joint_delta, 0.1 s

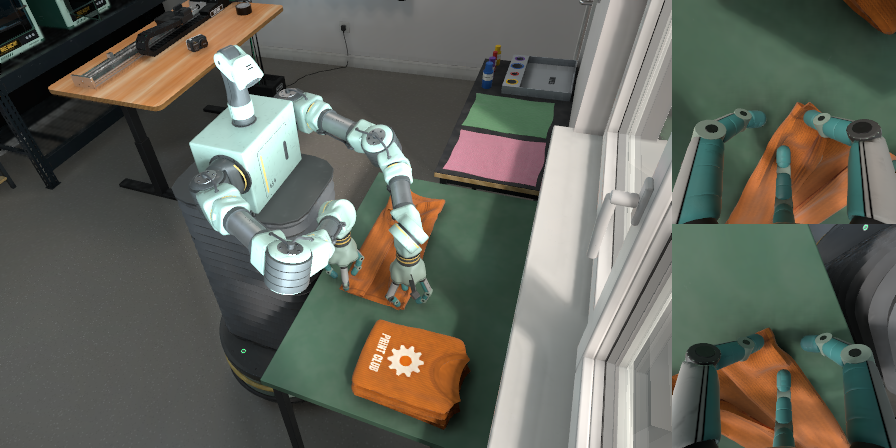R joints 98 34 -113 133 -124 85 136, 349 -135 16, 1 0 -100, -49 87 -1, 48, tips 0 -34 145, 26 15 145, -27 15 145. L joints 94 -16 -115 50 -95 87 -83, 535 -139 16, 0 0 -100, -51 -86 0, 48, tips 0 34 145, 27 -16 145, -27 -16 145. Torso joints 249. Base. Camera 787 -958 1094, -35 64 -68, 91 40 -9

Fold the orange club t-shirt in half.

R493493500486504496494489t500505500i495497499m506497500 L499510498524495491517490t500495500i495503499m505503499 B500500500
